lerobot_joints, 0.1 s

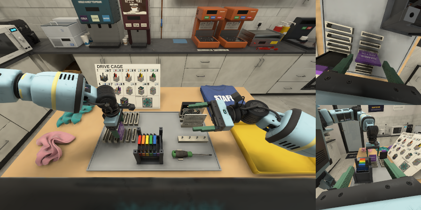R joints 53 65 -55 116 -34 44 -91, 380 -139 245, 2 99 -17, 99 1 17, 88. L joints 116 37 -126 109 -87 61 -22, 424 198 100, 0 1 -100, -100 -1 0, 86. Torso joints 501. Base. Head 0 46. Camera 115 0 587, 69 0 -72, 0 -100 0
{"right_j1.pos": 53.3, "right_j2.pos": 65.0, "right_j3.pos": -54.8, "right_j4.pos": 116.3, "right_j5.pos": -34.2, "right_j6.pos": 44.1, "right_j7.pos": -90.8, "right_grip.pos": 80, "left_j1.pos": 116.1, "left_j2.pos": 37.0, "left_j3.pos": -126.1, "left_j4.pos": 109.0, "left_j5.pos": -87.0, "left_j6.pos": 61.3, "left_j7.pos": -22.1, "left_grip.pos": 78, "t1.pos": 501.4, "forward.pos": 0.0, "left.pos": 0.0, "turn_left.pos": 0.0, "pan.pos": 0.1, "tilt.pos": 46.0}

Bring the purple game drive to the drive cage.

{"right_j1.pos": 53.3, "right_j2.pos": 65.0, "right_j3.pos": -54.8, "right_j4.pos": 116.3, "right_j5.pos": -34.2, "right_j6.pos": 44.1, "right_j7.pos": -90.8, "right_grip.pos": 80, "left_j1.pos": 116.1, "left_j2.pos": 37.0, "left_j3.pos": -126.1, "left_j4.pos": 109.0, "left_j5.pos": -87.1, "left_j6.pos": 61.3, "left_j7.pos": -22.0, "left_grip.pos": 54, "t1.pos": 501.4, "forward.pos": 0.0, "left.pos": 0.0, "turn_left.pos": 0.0, "pan.pos": 0.2, "tilt.pos": 46.0}
